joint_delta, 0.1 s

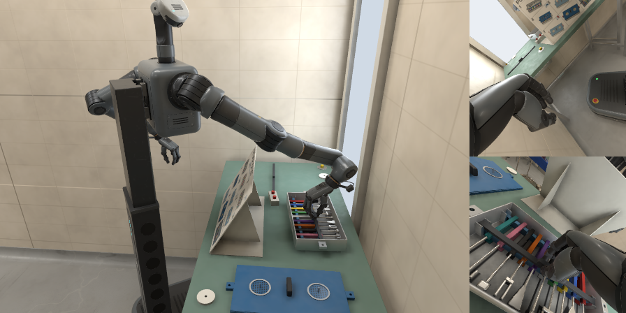R joints 48 31 -49 32 81 -100 -151, 511 -355 52, -2 -2 -100, -90 43 0, 6, tips 17 37 123, 25 60 124, 6 59 124, -14 43 57. L joints -66 23 19 126 80 -57 -85, 112 378 64, 1 0 -100, -71 71 0, 19, tips 17 -29 123, 25 -65 124, 6 -64 124, -13 -40 67. Torso joints 865. Base. Camera -255 -1248 810, 38 83 -40, 91 -42 -1

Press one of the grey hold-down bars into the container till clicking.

R518474490439500510472494t503523491i499488496m500489495r500500500 L500501499502497500504501t501500500i500500500m500500500r500500500 B500500500
